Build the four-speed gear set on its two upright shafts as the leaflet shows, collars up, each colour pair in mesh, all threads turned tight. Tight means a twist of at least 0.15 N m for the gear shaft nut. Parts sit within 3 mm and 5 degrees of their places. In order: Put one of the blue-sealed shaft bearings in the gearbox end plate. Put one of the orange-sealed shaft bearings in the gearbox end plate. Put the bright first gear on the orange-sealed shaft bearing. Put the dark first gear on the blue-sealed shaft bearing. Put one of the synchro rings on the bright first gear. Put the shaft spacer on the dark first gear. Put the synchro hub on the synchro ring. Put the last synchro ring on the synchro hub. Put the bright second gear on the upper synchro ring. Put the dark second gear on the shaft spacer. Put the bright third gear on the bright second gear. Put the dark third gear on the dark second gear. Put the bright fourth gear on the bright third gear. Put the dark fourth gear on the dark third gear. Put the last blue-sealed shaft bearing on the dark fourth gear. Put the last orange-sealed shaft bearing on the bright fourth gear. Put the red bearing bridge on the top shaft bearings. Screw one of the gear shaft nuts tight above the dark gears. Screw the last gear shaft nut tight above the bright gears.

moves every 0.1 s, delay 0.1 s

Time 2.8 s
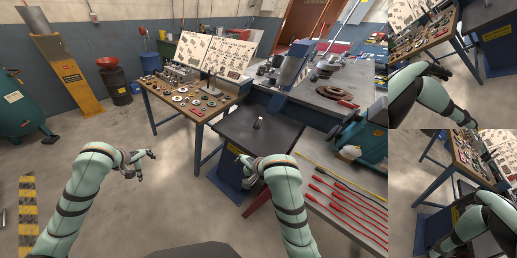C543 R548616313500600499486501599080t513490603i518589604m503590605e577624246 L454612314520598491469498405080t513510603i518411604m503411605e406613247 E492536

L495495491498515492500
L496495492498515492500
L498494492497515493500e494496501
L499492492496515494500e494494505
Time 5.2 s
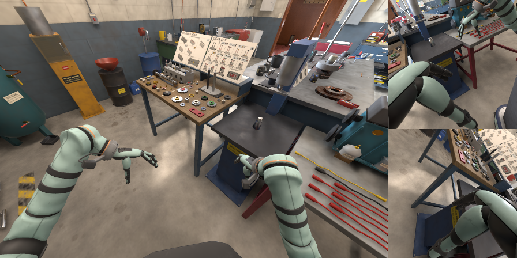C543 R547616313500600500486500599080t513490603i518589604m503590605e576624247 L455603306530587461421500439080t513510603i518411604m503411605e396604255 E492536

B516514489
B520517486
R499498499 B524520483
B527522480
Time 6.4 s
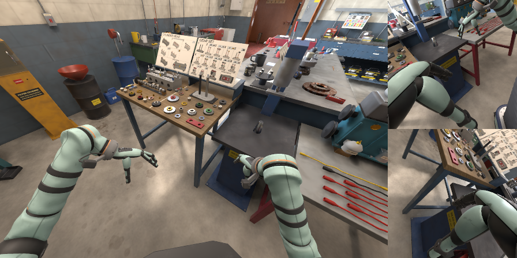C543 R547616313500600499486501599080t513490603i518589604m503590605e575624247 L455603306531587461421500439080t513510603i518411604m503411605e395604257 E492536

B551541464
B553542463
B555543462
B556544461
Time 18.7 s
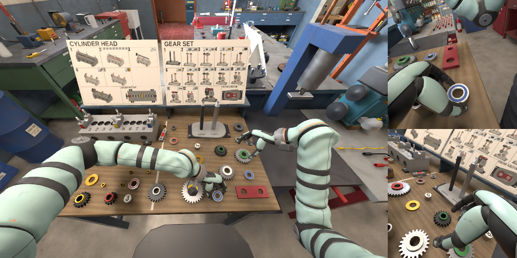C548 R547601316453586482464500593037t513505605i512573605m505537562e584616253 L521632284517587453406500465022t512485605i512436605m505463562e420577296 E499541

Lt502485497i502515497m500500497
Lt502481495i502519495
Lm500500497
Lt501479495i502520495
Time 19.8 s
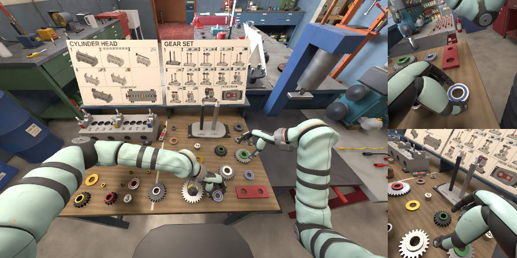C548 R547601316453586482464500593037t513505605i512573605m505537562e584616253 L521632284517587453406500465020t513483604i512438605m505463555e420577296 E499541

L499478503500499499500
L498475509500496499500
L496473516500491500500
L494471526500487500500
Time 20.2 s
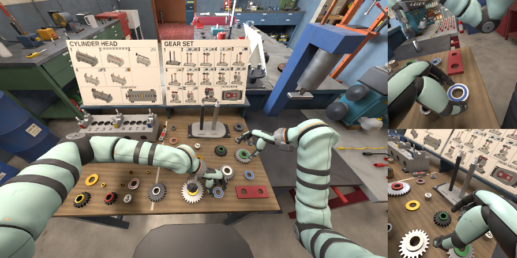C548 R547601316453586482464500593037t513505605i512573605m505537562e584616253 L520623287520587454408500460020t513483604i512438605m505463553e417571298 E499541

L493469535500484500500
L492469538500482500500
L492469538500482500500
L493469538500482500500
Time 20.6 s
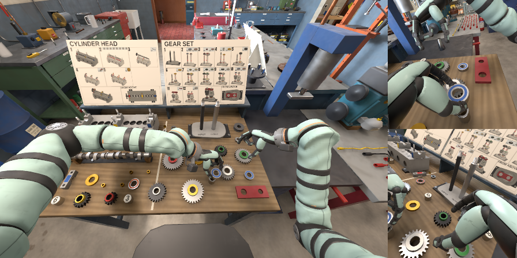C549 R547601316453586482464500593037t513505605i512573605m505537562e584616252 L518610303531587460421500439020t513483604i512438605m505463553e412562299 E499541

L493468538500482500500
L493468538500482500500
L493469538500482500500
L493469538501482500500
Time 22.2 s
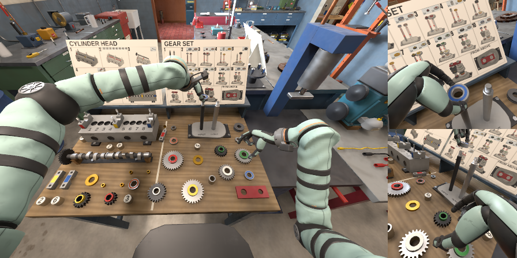C549 R547601316453586482464500593037t513505605i512573605m505537562e584616252 L508578367550587500502500400020t513483604i512438605m505463553e422540303 E499541

hold
R499498499
Re516494498
Re537485494
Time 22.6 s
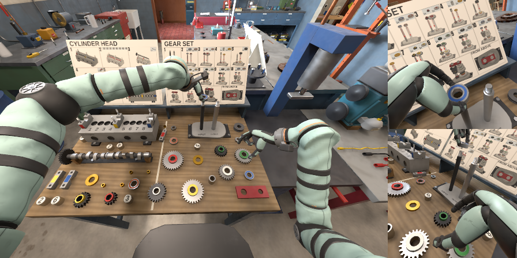C549 R547601316453586482464500593037t513505605i512573605m505537562e588615252 L508578367550587501502500400020t511483604i512437605m505462552e423540303 E499541

Re546477492
Re546472493
Re544467494
Re541462496
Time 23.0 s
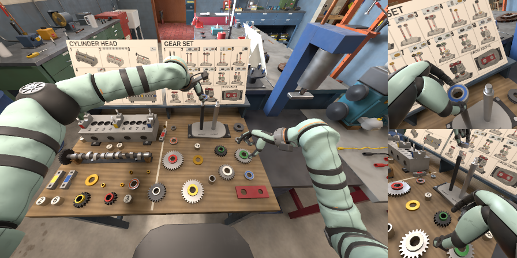C549 R547601316454587482464500593037t513505605i512573605m505537562e607603249 L508578367550587501502500400020t511483604i512437605m505462552e422540303 E499541

R499498499e538458498
Re534455500
Re529452502
Re522455503
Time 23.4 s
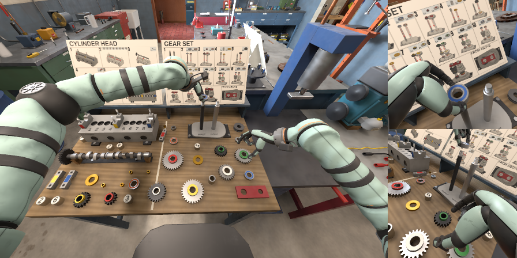C549 R546601316454587482464501593037t513505605i512573605m505537562e623583249 L508578367550587501502500400020t511483604i512437605m505462552e422540303 E499541

Re511473502
hold
hold
hold
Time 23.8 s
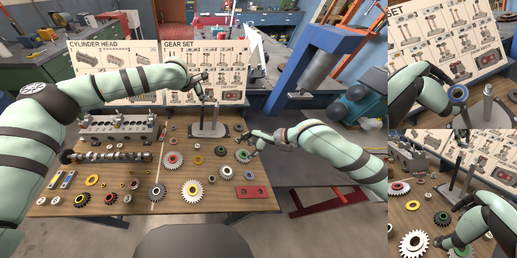C548 R547601316453587482464500593037t513505605i512573605m505537562e626576249 L508578367550587501502500400020t511483604i512437605m505462552e422541303 E499541

R491493507 L499504498
R481488516 L499509498
R472489524 L498511499
R468493529 L498511499
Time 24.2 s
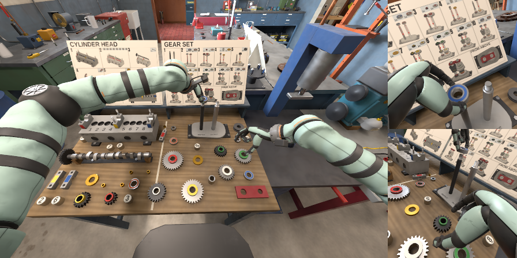C548 R541599321453586482464500593037t513505605i512573605m505537562e621577260 L508581367550587501502500400020t511483604i512437605m505462552e422543304 E499541

R469499528 L499510498
R472505524 L499509498
R479507518 L500508498
R485507512 L500508498
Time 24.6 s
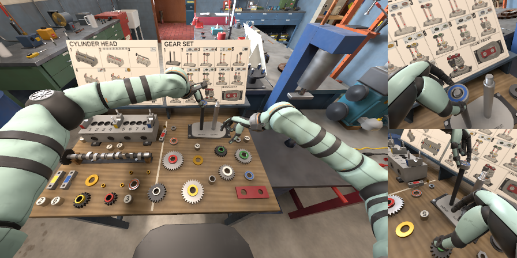C549 R529600333453586481464501593037t513505605i512573605m505537562e611581273 L508586366550587501502500400020t511483604i512437605m505462552e423546303 E499541

R492504505 L499511498
R497500501 L499516499t503480495
L499523499
R500499499501500500500 L499529499
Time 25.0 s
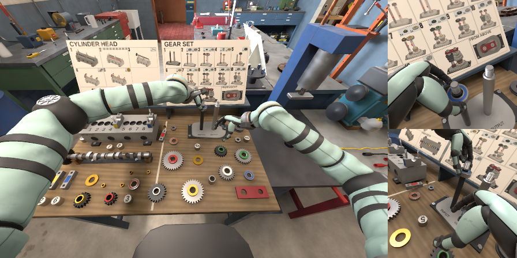C548 R526602336453586482464500593037t513505605i512573605m505537562e609582274 L508593366550587501502500400020t512483604i512438605m505462552e423551303 E499541

L499533498
L500533498e505519499
R499498499 L500533499500499499500e506518499
L499532499
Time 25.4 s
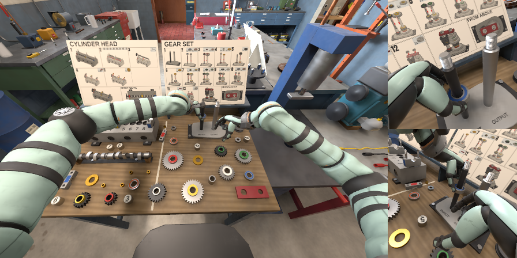C549 R526602336453587482464500593037t513505605i512573605m505537562e609583274 L508608366550587501502500400020t512483604i512438605m505462552e424559303 E499541

L499532499
L500531498
L500526498
L500519499
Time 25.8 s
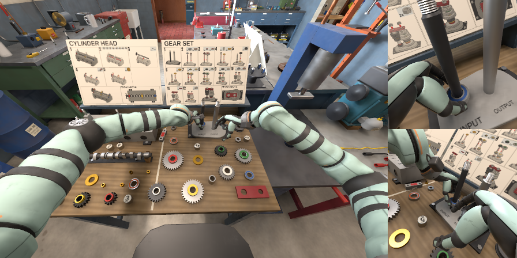C549 R526601336453587482464500593037t513505605i512573605m505537562e609582274 L508623366551586501502499400020t512483604i512438605m505462552e427568301 E499541

L499510499
hold
hold
L500499499
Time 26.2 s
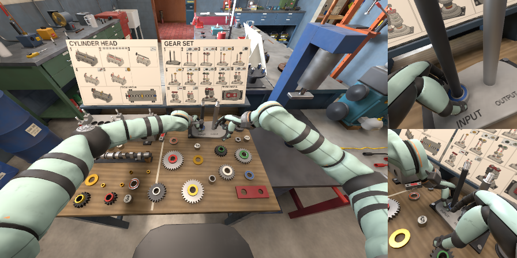C549 R526601336453587482464500593037t513505605i512573605m505537562e609582274 L508627366551586501502500400020t512483604i512438605m505462552e427569301 E499541

Lt501485497i503515497
Lt500495499i501505499
Lt500501500i500499500
Lt500501500i499499500
Lt500501500i499498500
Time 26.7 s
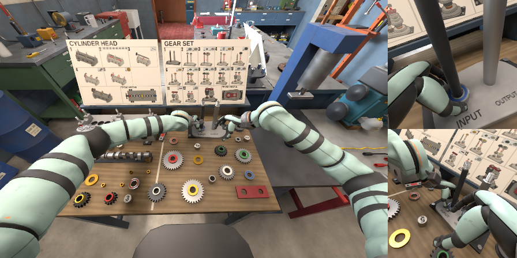C549 R526601336453587482464500593037t513505605i512573605m505537562e609582274 L508627366551586501502500400023t512485604i512436605m505462552e428569301 E499541

Lt500502500i500498500
Lt500506500i500495500m500500502
Lt500508500i500493500m500501505
Lt500508500i500496500
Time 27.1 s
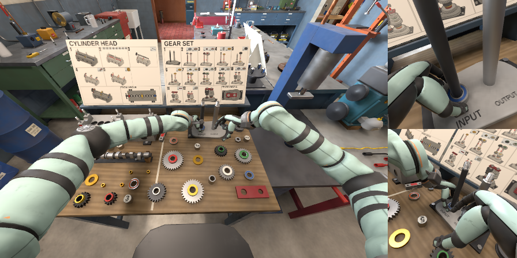C549 R526601336453587482464500593037t513505605i512573605m505537562e609582274 L508627366551586501502500400028t512488604i512432605m505462553e428569300 E499541

Li501498500m500500505
Lt501504500i501499500m500500505
Lt501502500i501500500m500500505
Lt501500500
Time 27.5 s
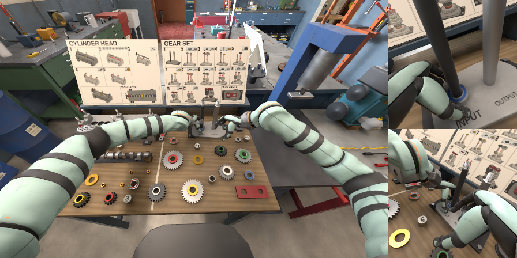C549 R526601336453587482464500593037t513505605i512573605m505537562e609582274 L508627366551586501502500400036t513495604i513429605m505463560e428570300 E499541

Lt500497500i500501500
L498496499
L494488498
R497498498 L489481498
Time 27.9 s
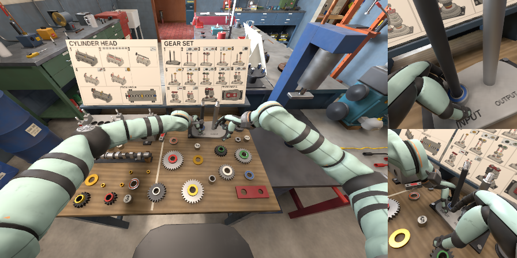C549 R526601336453587482464500593037t513505605i512573605m505537562e609582274 L508626366550586501502500400033t513493604i513430605m505463562e426568300 E499541

R487498493 L485478498
R475498487 L482477498
R465499482e481511511 L478477498e481482499
R458499479e475513514 L474479499
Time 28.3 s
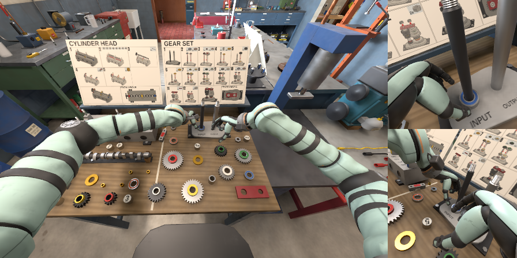C549 R519601332453587482464500593037t513505605i512573605m505537562e604585277 L501617366551586501503500400033t513492604i513430605m505463562e418562300 E499541

R454498478e472511516 L472480499
R454498477e469510517 L472483498
R454498477e466510516 L478486498
R455499477e463510515 L484490499
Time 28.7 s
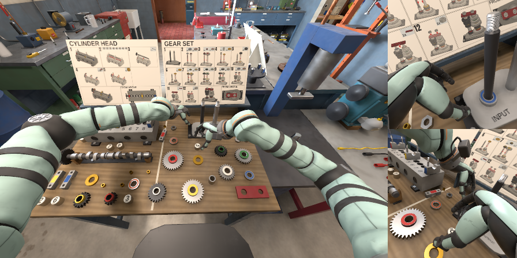C549 R499601323453587482464500593037t513505605i512573605m505537562e591590284 L489609366551586501503500400033t513492604i513430605m505463562e408556298 E499541

R455498478e461509513 L492493499
R455499478500500500500
R456501477
R456504477
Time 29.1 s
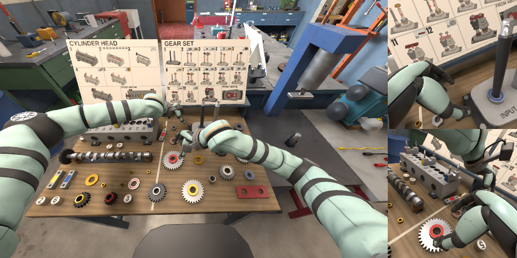C549 R479602314454587482464500593037t513505605i512573605m505537562e573593289 L486607366551586501502500400033t513492604i513430605m505463562e407555297 E499541

R457509478
R458516479
R461521480
R465525481
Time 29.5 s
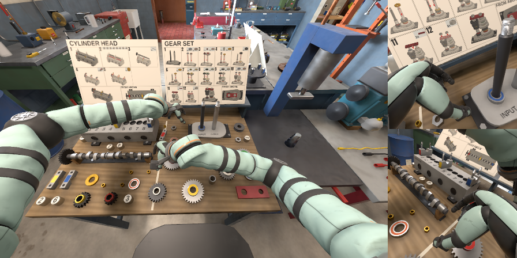C549 R460608304454587482464500593037t513505605i512573605m505537562e556598287 L486607366551586501502500400033t513492604i513430605m505463562e407555297 E499541

R470527484
R475525487
R481519489
R487514492
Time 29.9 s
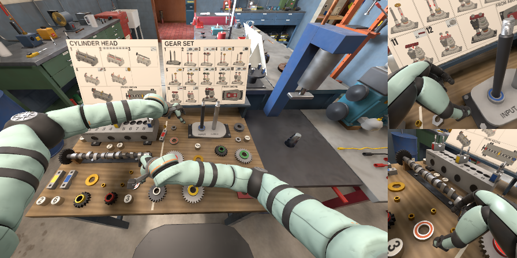C549 R447619298454587482464500593037t513505605i512573605m505537562e547602282 L486607366551586501502500400033t513492604i513430605m505463562e407555297 E499541

R494507496
hold
hold
hold
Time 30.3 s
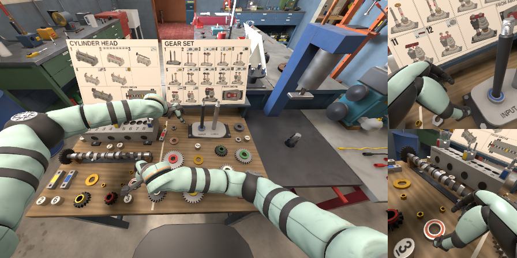C549 R444622297454587482464500593037t513505605i512573605m505537562e545603281 L486607366551586501502500400033t513492604i513430605m505463562e407555297 E499541

hold
hold
hold
R502499500
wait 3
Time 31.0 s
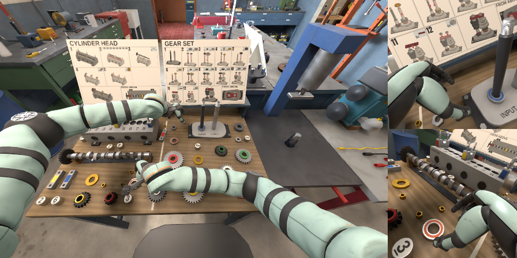C549 R444622297454587482464500593037t513505605i512573605m505537562e546603281 L486607366551586501502500400033t513492604i513430605m505463562e407555297 E499541

R498504497
R495511495
R494512495e496500498
R494510496
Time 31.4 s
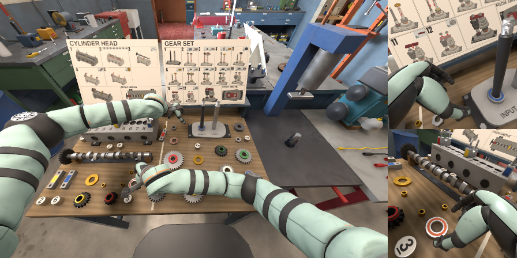C549 R442626296454587482464500593037t513505605i512573605m505537562e544603280 L486607366551586501502500400033t513492604i513430605m505463562e407555297 E499541

R495508497
R496507497
R497507497
R497506497 L502498498
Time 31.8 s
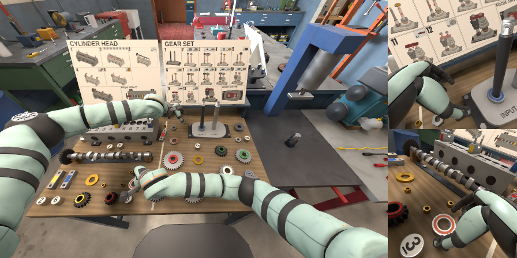C549 R440631295454587482464500593037t513505605i512573605m505537562e543604279 L486608366551586501502500400033t513492604i513430605m505463562e407555297 E499541

R499502498
L501498499
R501499499
hold
Rt500503500i500496501
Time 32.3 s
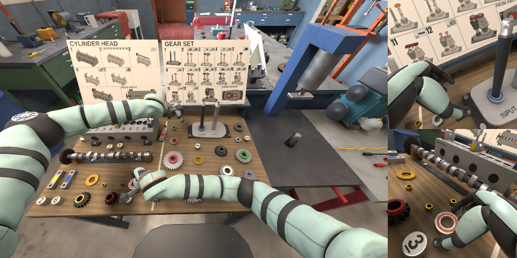C549 R439632295454587482464500593037t513505605i512573605m505537562e542604279 L487608366551586501502500400033t513492604i513430605m505463562e407555297 E499541

R500498499t500509500i500490501
Rt500512500i500487500
Rt500511500
Rt500504499i501496499
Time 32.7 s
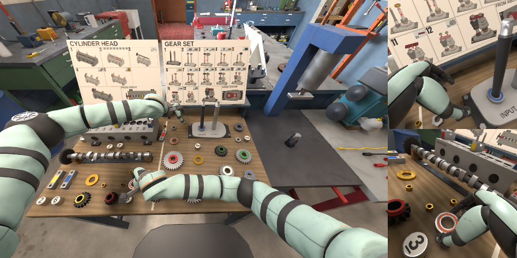C549 R439632295454587482464500593025t513513605i512565606m505537562e542604279 L487608366551586501502500400033t513492604i513430605m505463562e407555297 E499541

Rt501512498i502489498m500500498
Rt501519496i502481496m500500497
Rt501520496i502481496
Rt501521496i502479495m500500497
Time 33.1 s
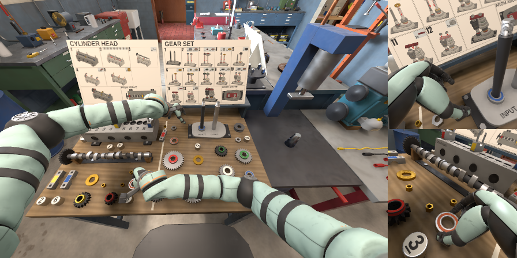C549 R439632295454587482464500593024t513514604i513564605m505537560e542604279 L487608366551586501502500400033t513492604i513430605m505463562e407555297 E499541

hold
Rt501515497i501485497m500500497
Rt501509499i501490499
Rm500500497
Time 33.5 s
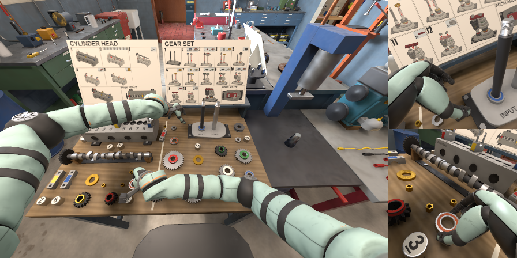C549 R439632295454587482464500593024t513514604i512564605m505537557e542604279 L487608366551586501502500400033t513492604i513430605m505463562e407555297 E499541

hold
Rm500500498
hold
Rm500501498
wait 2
Li500499500
Lt500504501i501494501m499500510
Lt500511501i504490501m499492527
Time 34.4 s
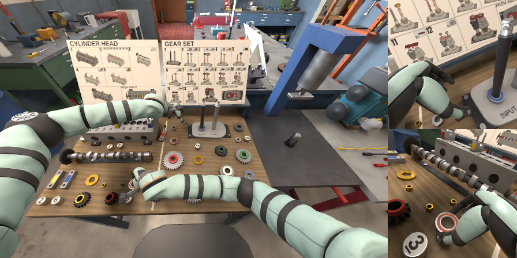C549 R439632295454587482464500593025t513513605i512564606m505538553e542604279 L487608366551586501502500400033t513492604i513429605m505463563e407555297 E499541

Lt500516499i505485499m499468539
Lt500514498i505490499m501449532
Li504491498m501461516
Lm501476502
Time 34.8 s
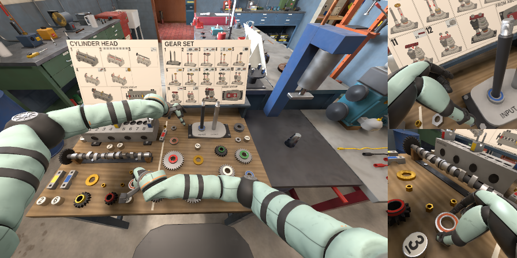C549 R439632295454587482464500593025t513513605i512564606m505538553e542604279 L487608366551586501502500400075t513508604i518414605m505427606e407555297 E499541

Lm501490499
hold
R502493500 L496498494501503502500t500495501i500509501m500507500
R503483501 L487497485501509505500t500489501i500515501m500512500
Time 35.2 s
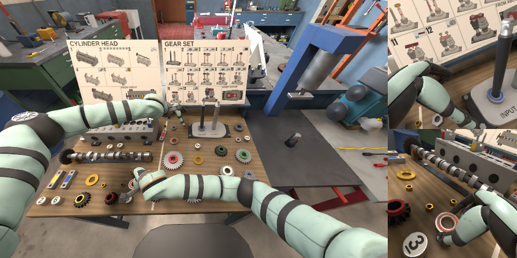C549 R439632295454587482464500593025t513513605i512564606m505538553e542604279 L486608366550586501502500400080t513510603i520411604m506412605e406555297 E499541

R507476504500501500500 L479496477502513507500t500486501i500514501m500512500
R513474509e509493511 L475495474502515507500t500488500i500505500
R521473516500501500500t501513498i501488498e516491515 L474495473502517508500t500496500i500504500m500505500
R530471523500502500500t501515497i502486497e523490516 L474496472502517509500i500501500m500501500
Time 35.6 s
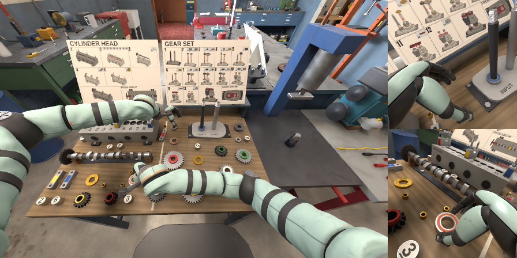C549 R444622298453587483465500594025t513513605i512564606m505538553e546602283 L476606356541591495482503402058t513496605i520425605m506425605e395549291 E499541

R535470527500502500500t501517497i502484497e527488515 L474496473501517509500t500494500i500504500m500504500
R536470528500502500500t501519496i502482496e528486515 L473495474501517508500t500498500i500502500m500502500
R536470528500502500500t502520496i502480495 L472494476502517508500t500494500i500503500m500503500
R536471528500502500500t502521495i502479494 L471495478502517508500t499500500i500499500m500501500
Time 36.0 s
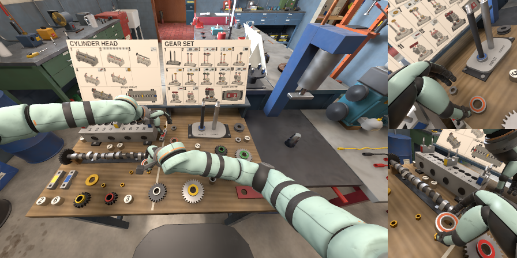C549 R458609310453587484468500595024t512514604i512564605m505538553e558596289 L463605345527596489458502409052t513493605i520429605m506428605e386542282 E499541

R536470529500502500500 L469495481503517508500i500499500
R536470529500502500500i503480495 L468495484504516507500i500499500
R536470528500502500500 L467495486505516507500t500501500
R536470528500502500500 L466495489505517506500
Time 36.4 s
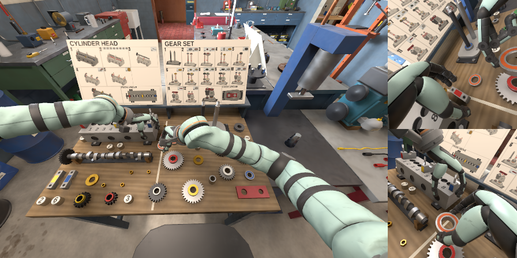C549 R474597323452586485471500596024t513514604i512563605m505538553e570588294 L449604338514599490437501423051t512492605i520428605m506429605e378540273 E499541

R535470528500502500500 L464495491505517506500
R535470528500502500500 L464495493506516506500
R536470528500502500500 L468495494505515505500
R536472528500502500500 L474496496504512504500
